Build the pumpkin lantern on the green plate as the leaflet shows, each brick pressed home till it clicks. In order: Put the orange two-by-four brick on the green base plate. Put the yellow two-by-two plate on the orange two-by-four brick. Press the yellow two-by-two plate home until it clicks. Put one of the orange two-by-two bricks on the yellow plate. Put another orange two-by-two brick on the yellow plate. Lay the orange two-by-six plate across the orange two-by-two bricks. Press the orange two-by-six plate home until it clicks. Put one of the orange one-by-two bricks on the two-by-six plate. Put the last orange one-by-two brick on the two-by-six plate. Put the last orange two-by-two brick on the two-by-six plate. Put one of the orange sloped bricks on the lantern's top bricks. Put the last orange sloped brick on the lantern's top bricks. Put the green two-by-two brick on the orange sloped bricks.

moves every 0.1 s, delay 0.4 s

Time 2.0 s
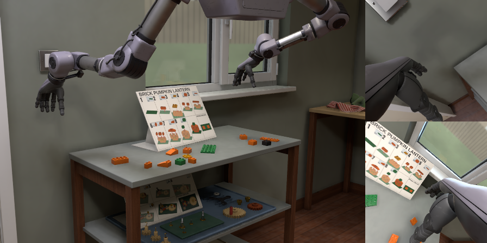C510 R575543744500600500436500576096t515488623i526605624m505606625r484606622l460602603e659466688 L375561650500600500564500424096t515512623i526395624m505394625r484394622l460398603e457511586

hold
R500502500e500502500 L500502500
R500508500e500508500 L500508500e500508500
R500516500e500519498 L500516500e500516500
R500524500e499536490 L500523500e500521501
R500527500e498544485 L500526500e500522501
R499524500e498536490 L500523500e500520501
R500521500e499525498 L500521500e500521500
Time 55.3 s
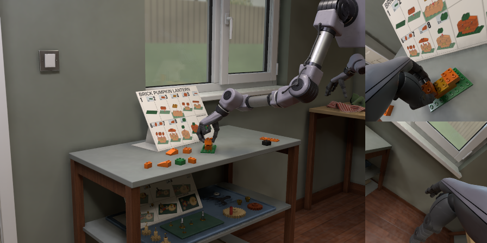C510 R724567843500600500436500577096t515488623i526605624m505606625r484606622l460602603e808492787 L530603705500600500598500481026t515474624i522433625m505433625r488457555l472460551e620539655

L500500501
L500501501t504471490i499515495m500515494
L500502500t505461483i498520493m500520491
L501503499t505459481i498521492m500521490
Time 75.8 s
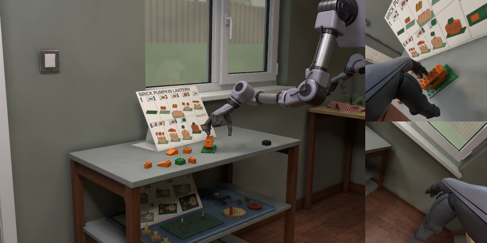C510 R724567843500600500436500577096t515488623i526605624m505606625r484606622l460602603e808492787 L542596709498599484599500484080t515500624i525405626m505405625r489460566l473462559e630544659

L501505500
L502507500
L504511499500500500500
L507516498
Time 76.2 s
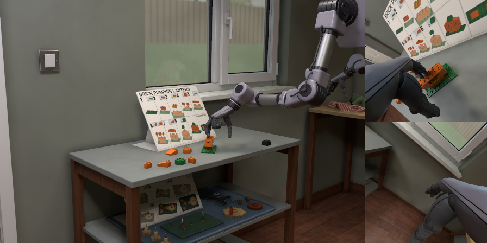C510 R724567843500600500436500577096t515488623i526605624m505606625r484606622l460602603e808492787 L542598709497599484599500484080t515501625i525406626m505406625r489460566l473462559e630544659

L509520497
L509521497i500501500
L509520498
hold
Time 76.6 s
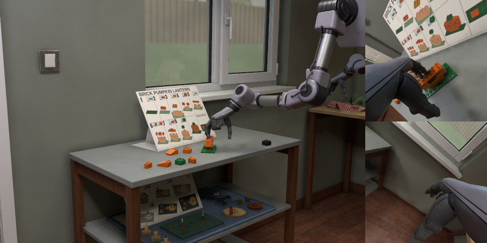C510 R724567843500600500436500577096t515488623i526605624m505606625r484606622l460602603e808492787 L542599709496599485599502484080t515501624i525406626m505405625r489460566l473462559e631544660

Li500504501
Li499505501
L504513499i499506502m500501500
L501506500
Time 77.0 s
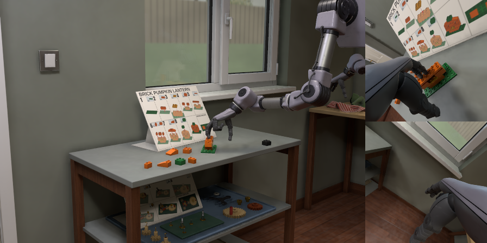C510 R724567843500600500436500577096t515488623i526605624m505606625r484606622l460602603e808492787 L543600708491599486598507484082t515501624i525403624m505405625r489460566l473462559e634544659

L499501501i499507502
L498498501
L500496500i499506501
L501493500i500502500
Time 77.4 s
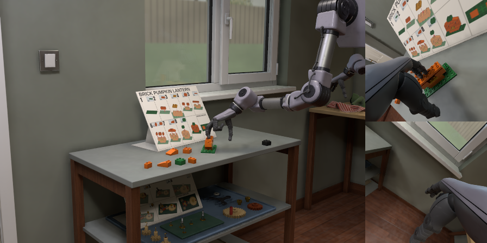C510 R724567843500600500436500577096t515488623i526605624m505606625r484606622l460602603e808492787 L543600708491599486598506484082t515501624i525403625m505405625r489460566l473462559e634545659

L503495499i500498499
L505498499i500496499
L504500499
L502502500
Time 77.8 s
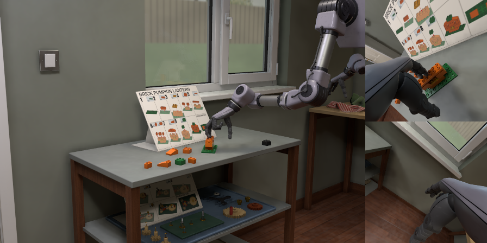C510 R724567843500600500436500577096t515488623i526605624m505606625r484606622l460602603e808492787 L543598709496599485599501484078t515501624i524410626m505406625r489460566l473462559e631544659

L500504500i500499500
L500505500
L501506500
L504508499
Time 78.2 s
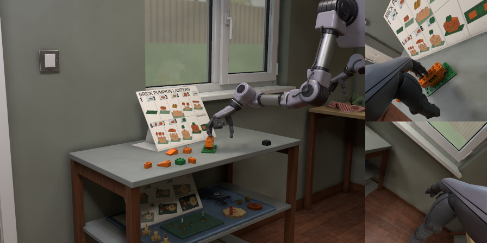C510 R724567843500600500436500577096t515488623i526605624m505606625r484606622l460602603e808491787 L544598708497599484599500484080t515501624i525407625m505406625r489460566l473462559e632544658

L506512498
L508516497m500501500
L509516497
Li500502501
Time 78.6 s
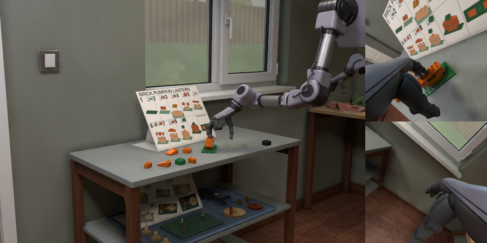C510 R724567843500600500436500577096t515488623i526605624m505606625r484606622l460602603e808491787 L544599708496599484599501484080t515501624i525406625m505405625r489460566l473462559e632544659

Li500504501m500503501
L506513498m500504501
Li499505501m500505501
L503508499i499505501m500505501
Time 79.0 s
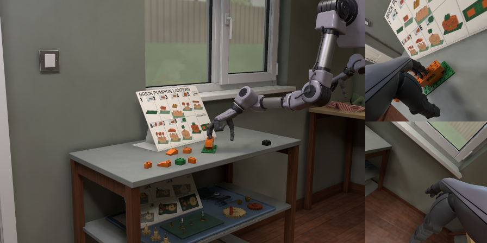C510 R724567843500600500436500577096t515488623i526605624m505606625r484606622l460602603e808492787 L545601708493599485599504483083t515501624i525403625m505403625r489460566l473462559e635545658

L500501500i499506501m500505501
L499497500m500506501
L498493500t500499500m500502500
L496487498500500498500t500496500i500503500m500498500
L494483495501501499500t500493500i500505500m500496500
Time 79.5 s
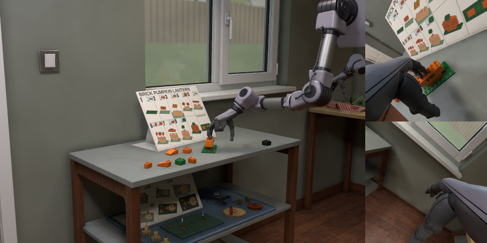C510 R724567843500600500436500577096t515488623i526605624m505606625r484606622l460602603e808492787 L545601708493599485599505483082t515501624i525404625m505404625r489460566l473462559e635545658

L487487483502503498500t500490500i499508500m500497500
L477494471503505498500t500489500i499510500
L469500461504506499500t500489500i499510500
L468504460504506499500t500490500i499510500
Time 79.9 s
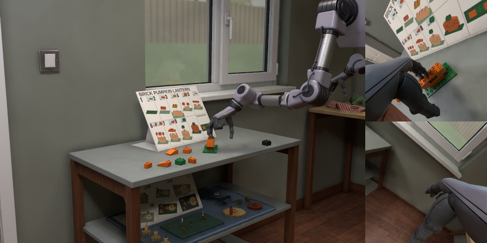C510 R724567843500600500436500577096t515488623i526605624m505606625r484606622l460602603e808491787 L544597708497599485599501484076t515499625i524409626m505407626r489460566l473462559e632544658

L468506459503506499500t500491500i499510500
L468507459503506499500t500491500i499506500
L467508458503507499500t500499500
L468508459503507499500t501489497i499508498m500509499r500500499l500500499
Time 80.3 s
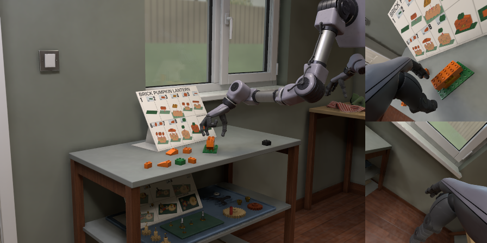C510 R724567843500600500436500577096t515488623i526605624m505606625r484606622l460602603e808491787 L535594697498599489597500477059t515487625i523421626m505404626r489460566l473462559e622536644

L469507462503506500500t500500499i500503500m500501500r500501500l500500501
L471506464503505500500t500499500m500502500l500500501
L477505470503504500500m500503500r500500501
L484504480503502500500i500499500m500509500
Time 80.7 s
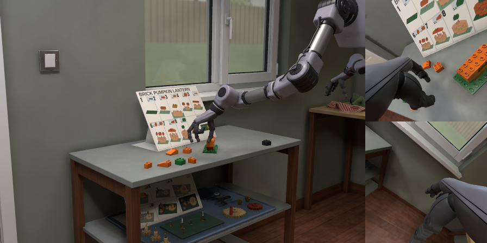C510 R724567843500600500436500577096t515488623i526605624m505606625r484606622l460602603e808491787 L521597679499600494595499468045t515477625i523430626m505404626r489460566l473462559e611525633

L492503489502501500500m500511500
Lm500511500
Lm500510500
Lm500510500
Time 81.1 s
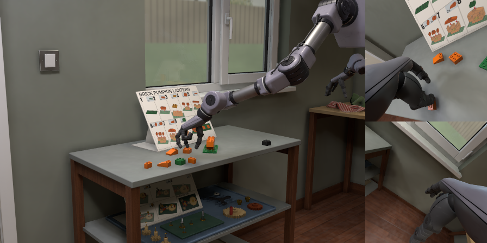C510 R724567843500600500436500577096t515488623i526605624m505606625r484606622l460602603e808491787 L509600664500600499592500460039t515475624i522433626m505409626r489460566l473462560e603519634

Lm500506500
Lm500506500
Lt501490498i500506498m500505498r500500498l500500499
L500501500t500501501i500500499m500501500r500500499l500500499
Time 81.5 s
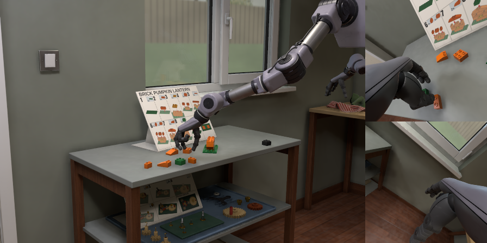C510 R724567843500600500436500577096t515488623i526605624m505606625r484606622l460602603e808492787 L507601662500600500591501459032t515475624i522432626m505423626r489460567l473462560e601518635

Lt499502501i500498500m500501500l500501500
Lt499504501r500500501l500500501
L500500500
hold
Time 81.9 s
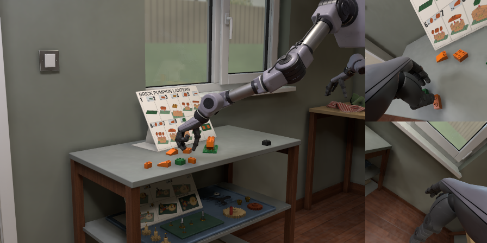C510 R724567843500600500436500577096t515488623i526605624m505606625r484606622l460602603e808492787 L507601662500600500591500459025t516472624i522434625m505432625r489460566l473462560e601518635

B500503500
B502512500
B506525500
B509538500
B511549500
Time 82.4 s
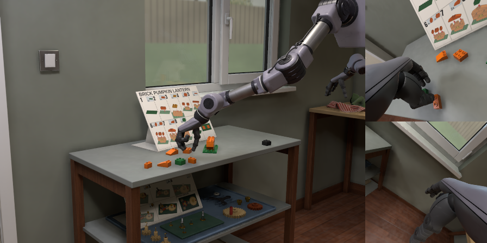C510 R724567843500600500436500577096t515488623i526605624m505606625r484606622l460602603e808492787 L507601662500600500591500459027t515474624i522432625m505433625r489460566l473463560e601518635

B512555500
B512557500
B512555500
B511549500
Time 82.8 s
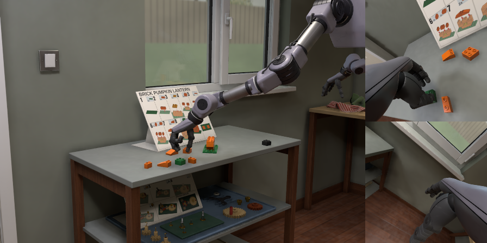C510 R716567838500600500436500577096t515488623i526605624m505606625r484606622l460602603e799491782 L498601657500600500591501459027t515474624i522432625m505433625r489460566l473462560e592518631

B508537500
B505523500
hold
hold
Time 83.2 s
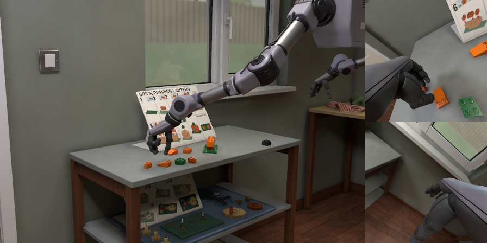C510 R694567827500600500436500577096t515488623i526605624m505606625r484606622l460602603e778491771 L476601645500600500591500459027t515474624i522432625m505433625r489460566l473462560e570518619

hold
hold
hold
hold
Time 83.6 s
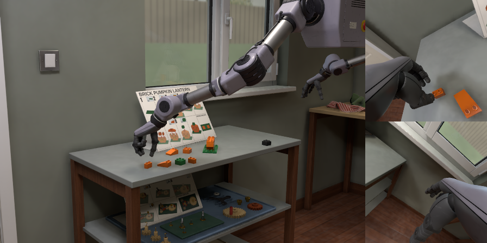C510 R683567821500600500436500577096t515488623i526605624m505606625r484606622l460602603e767492765 L465601640500600500591500459027t515474624i522432625m505433625r489460566l473462560e559518614

hold
L500505500500504500500
L500510501500508500500
L500515502500508500500
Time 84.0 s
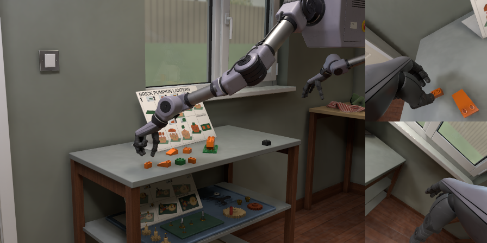C510 R684567822500600500436500577096t515488623i526605624m505606625r484606622l460602603e768492766 L466601640500600500591500459027t515474624i522432625m505433625r489460566l473462560e560518614

L500517502500507500500t500497500i500501500m500501500
L501518501500505500500t500494500i500504500m500505500
L500516500
L500510500t500495500i500504500m500505500
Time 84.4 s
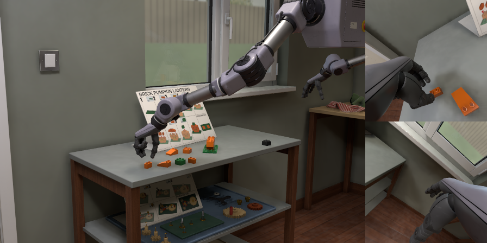C510 R684567821500600500436500577096t515488623i526605624m505606625r484606622l460602603e768492765 L466603640500600500589501454027t515474624i522432625m505433625r489460566l473462560e559519616

L500503501t500495500i500504500m500505500
Lt500495500i500504500m500505500
Lt500500499i500504500m500500499
Lt501491497i500503499m500504498r500500499l500500499
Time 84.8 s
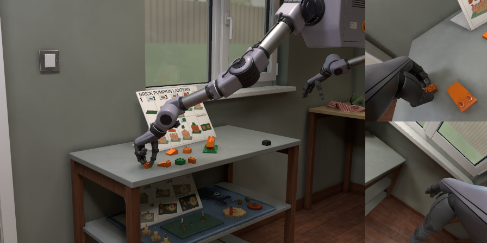C510 R684567821500600500436500577096t515488623i526605624m505606625r484606622l460602603e768492765 L466611641500600501585501448018t515469625i522435625m505437625r489460566l473462560e556521625

Lt503476490i499510496m500511495r500500497l500500497
Lt505464483i499516494m500517492
Lt505461479i498519492m500519490r500500497l500500497
Li498520491m500520489r500500497
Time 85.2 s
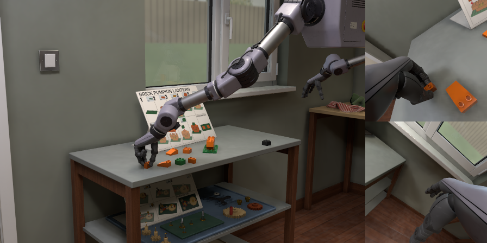C510 R684567821500600500436500577096t515488623i526605624m505606625r484606622l460602603e768492765 L466611641499600500585501448013t515467625i522438625m505440626r489460566l473462560e555521626

Lr500500497l500500498
Lt506464481i498519492m500519490r500500497l500500498
L501500501t505465482i499518492r500499497l500500498
Lt505467483i499517493m500518491r500499497l500499498
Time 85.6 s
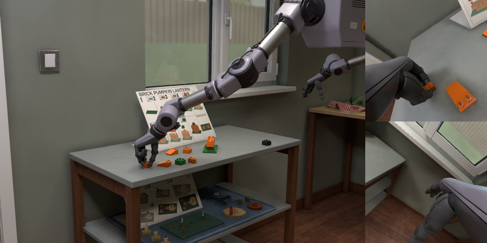C510 R684567821500600500436500577096t515488623i526605624m505606625r484606622l460602603e768492765 L466611641500600500585501448009t515464624i522439625m505440625r489460563l473462557e555521626

Lt505468484m500517491l500499498
L499499500t505469485i499516494m500516492r500499498l500499498
hold
L500494500t505470486i499515494r500499499l500499499
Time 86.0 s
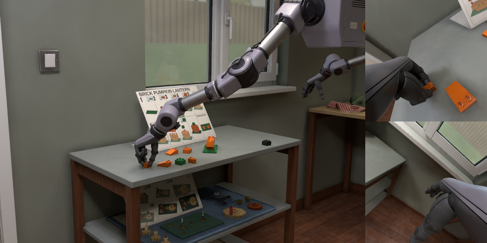C510 R684567821500600500436500577096t515488623i526605624m505606625r484606622l460602603e768492765 L466611641500600500585501448009t514464624i522439625m505440625r489460559l473462554e556521625

L500485500t504470486r500499499
L505478504500503500500l500499499
L514474513500508500500
L524478523500513500500
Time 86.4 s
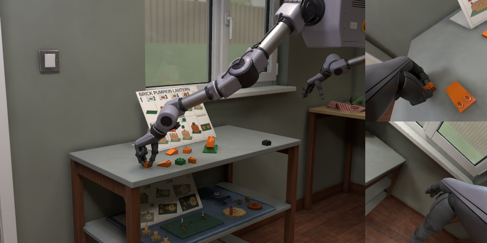C510 R684567821500600500436500577096t515488623i526605624m505606625r484606622l460602603e768492765 L466611641500600500585501448009t515464624i522439625m505440625r488458556l473461552e556521625

L531485530500517500500
L534491533501519499500
L534493532501519499500
L533494531501519499500
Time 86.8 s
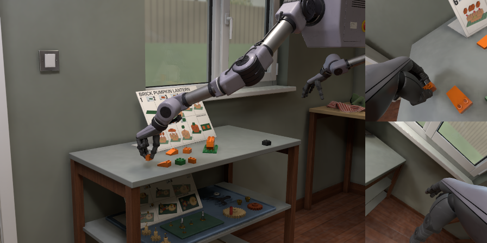C510 R683567821500600500436500577096t515488623i526605624m505606625r484606622l460602603e768491765 L469603644499600500582501443009t515464624i522439625m505440625r488457555l472460551e559518614

L532495531501519499500
L531495531501519500500
L531496531500519500500
L531496530500518499500
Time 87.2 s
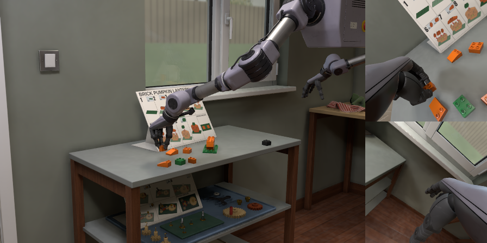C510 R684567821500600500436500577096t515488623i526605624m505606625r484606622l460602603e768491765 L483597657499600500564500424009t515464624i522439625m505440625r488457555l472460551e563514605

L531496531501519499500
L531496531501519499500
L531496531500519500500
L532497531500519500500
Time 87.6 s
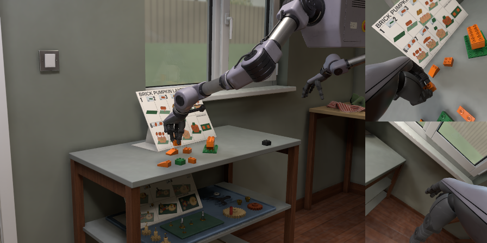C510 R684567821500600500436500577096t515488623i526605624m505606625r484606622l460602603e768492765 L496595670499600500541500409009t515464624i522439625m505440625r488457555l472460551e565514604

L532497532500518499500
L532498532500517499500
L532499532500517500500
L528501527500515499500
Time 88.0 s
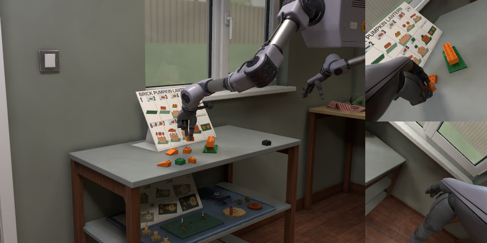C510 R684567821500600500436500577096t515488623i526605624m505606625r484606622l460602603e768492765 L510594684499600500514500401009t515464624i522439625m505440625r488457555l472460551e568520607

L520504519500511499500
L511505511500506500500
L505503505
hold
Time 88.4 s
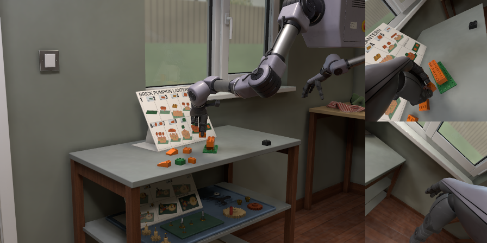C510 R684567821500600500436500577096t515488623i526605624m505606625r484606622l460602603e768492765 L524593697499600500487500401009t515464624i522439625m505440625r488457555l472460551e574530617

hold
Lt504471487
hold
L501501499500499499500
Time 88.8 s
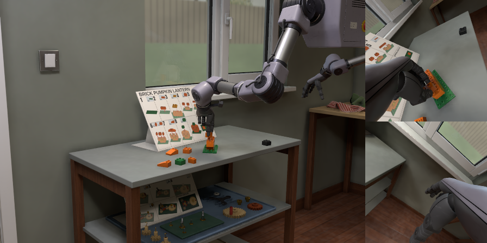C510 R684567822500600500436500577096t515488623i526605624m505606625r484606622l460602603e768492765 L530594703500600500476500403009t515464624i522439625m505440625r488457555l472460551e578535623

L504504497500497500500
L505506496500497500500
L503506498
L500505500
L500504501
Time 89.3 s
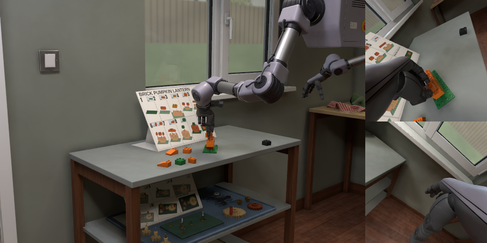C510 R684567822500600500436500577096t515488623i526605624m505606625r484606622l460602603e768492765 L531595703501600500478500403010t515464624i522439625m505440625r488457555l472460551e578535623

L500504500t505464481i498519492m500519490
L500503500t506462479i498520491m500520489
L501504499
L502505499
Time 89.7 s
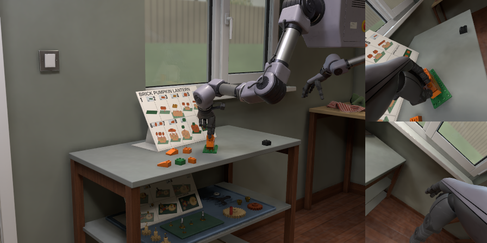C510 R683567822500600500436500577096t515488623i526605624m505606625r484606622l460602603e768492765 L532597702501600500480500402010t515464624i522439625m505440625r488457555l472460551e580536622

L502506499
L503507498
L503508498
L504509498
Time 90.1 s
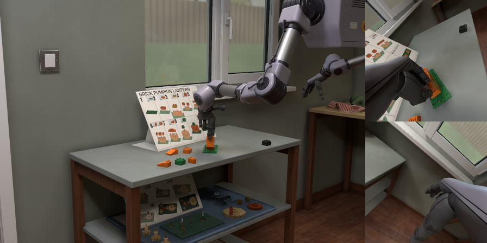C510 R683567821500600500436500577096t515488623i526605624m505606625r484606622l460602603e768492765 L532598702500600500480500402009t515464624i522439625m505440625r488457555l472460551e580536623

L504509497
L505509497t506461478i498519492m500519490
hold
L503509498
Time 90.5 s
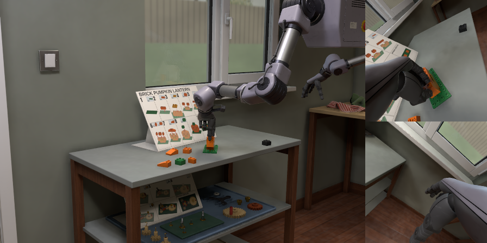C510 R683567821500600500436500577096t515488623i526605624m505606625r484606622l460602603e768492765 L532599702500600501480501402009t515464624i522440624m505441624r488457555l472460551e581536623

hold
hold
L504509498
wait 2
L503507498
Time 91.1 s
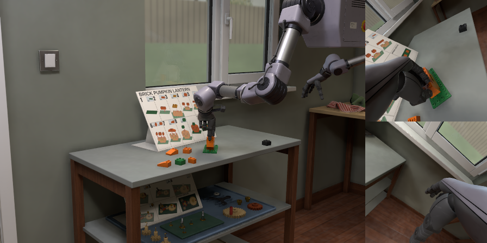C510 R683567821500600500436500577096t515488623i526605624m505606625r484606622l460602603e768492765 L532599702500600501480501402009t514464624i522440624m505441624r488457555l472460551e581536623

L502504499t504469485i499514494m500515493
L501502500t501489496i500505498m500505498
L500500500t500501500i500499500m500501500
Lm500499500
hold
Lt500500499i500499500m500499500
L500499500t500502500i500497500m500497500
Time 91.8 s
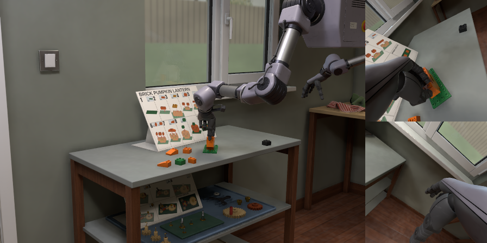C510 R683567821500600500436500577096t515488623i526605624m505606625r484606622l460602603e768492765 L532599702500600501480501402010t514465624i522439624m505440624r488457555l472460551e581536623

L500491500t500503500i500496500m500496500
L500483498i500498500m500498499
L498482486500504500500t500505500i500496500m500497500r500501504l500501503
L496485472500508500500r500501505l501502505
L491493461500512500500i500498501m500498501r500501505l501502506
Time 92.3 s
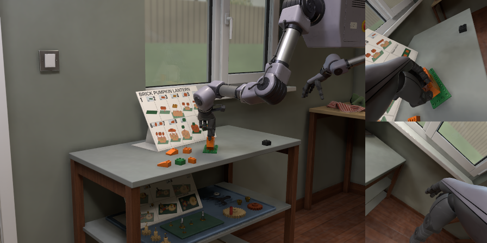C510 R684567821500600500436500577096t515488623i526605624m505606625r484606622l460602603e768491765 L532599702500600500480500402015t514468624i522437625m505438625r488457555l472460551e581536623

L486502455500514500500i500500501m500499501r500501505l500501505
L480508454500515499500r500501505
L476510457500515499500t501501501m500499500r500501504l500500502
L473511459501516500500
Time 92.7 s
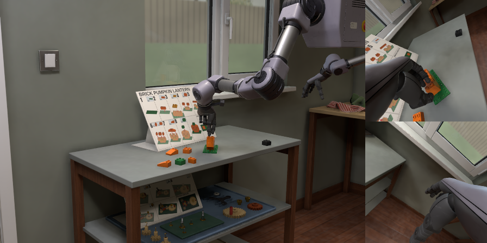C510 R684567822500600500436500577096t515488623i526605624m505606625r484606622l460602603e768491766 L531592696500600500474500403024t514472624i522432625m505434625r488458559l473461554e575529614

L473513460500515500500
L474514464499514500500
L478514470499512500500
L484514478499509500500
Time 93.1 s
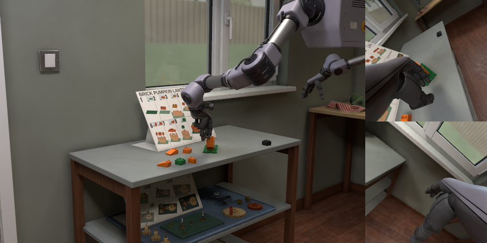C510 R684567821500600500436500577096t515488623i526605624m505606625r484606622l460602603e768491765 L523594677500600500454500411026t515474624i522432626m505433625r489460565l473462559e564516606

L491513487499506500500
L496508494
hold
hold
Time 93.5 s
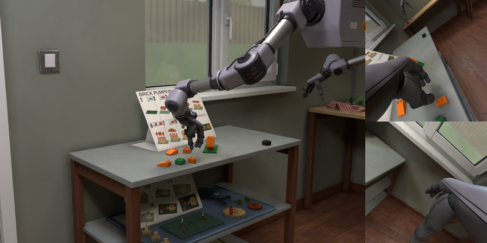C510 R684567821500600500436500577096t515488623i526605624m505606625r484606622l460602603e768492765 L512600661500600501436501423027t515474625i522432626m505432625r489460566l473462559e559517614

hold
L502509501500499500500
L503517501500498500500t500497500i500502500m500502500
L503520502t500494500i499506500m500505500
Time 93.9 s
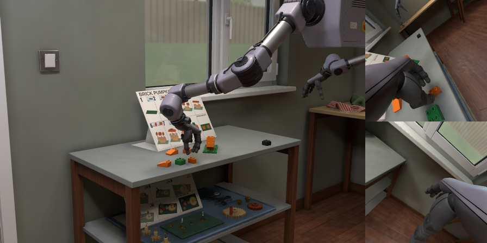C510 R684567821500600500436500577096t515488623i526605624m505606625r484606622l460602603e768492765 L509603658501600500432501426027t515474625i522432626m505432625r489460566l473462559e558519619

L501517501t500494500m500505500
L500510500t500495500i499506500m500505500
Lt500495500i499506500m500505500
Lt500495500m500505500
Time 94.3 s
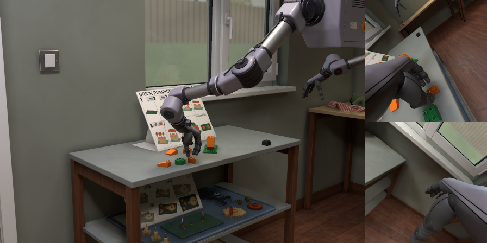C510 R684567821500600500436500577096t515488623i526605624m505606625r484606622l460602603e768492765 L510607658501600500434501425026t515474625i522433626m505433625r489460566l473462559e559521621

Lt500497499i500502499m500501499
Lt501483494i499509497m500506497r500500499l500500499
Lt503471488i499515494m500512494r500500497l500500497
Lt504470487i499516494m500513494
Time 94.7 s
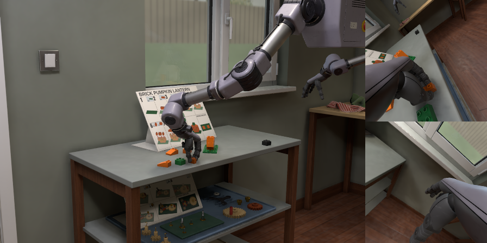C510 R684567821500600500436500577096t515488623i526605624m505606625r484606622l460602603e768492765 L510611658501600500434501425014t515468625i522439626m505439626r489460566l473462559e559524625

Li499517493m500514493r500500497l500500498
L500498500t504473489i499516494m500514494r500500497l500500498
L499491500m500513494l500500498
L500482501500499500500t504474489r500500497l500500498
